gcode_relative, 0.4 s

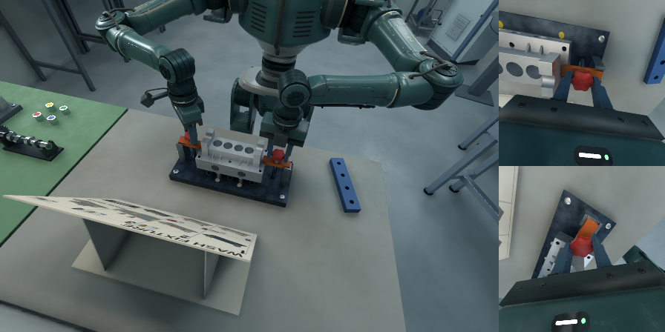R 422 -180 138, 0 1 -100, -73 -68 -1, 36. L 423 78 137, 0 0 -100, 7 100 0, 36. Base. Camera 863 77 618, -62 -11 -78, -24 97 6

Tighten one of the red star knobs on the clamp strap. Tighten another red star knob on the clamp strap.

T1 G91 G1 X-0.3 Y-0.3 Z-0.7 A0.2 B0.3 C-41.4 S26.6
T2 G91 G1 X0.1 Y0.3 Z-0.2 A-0.3 B0.2 C-41.3 S0.0
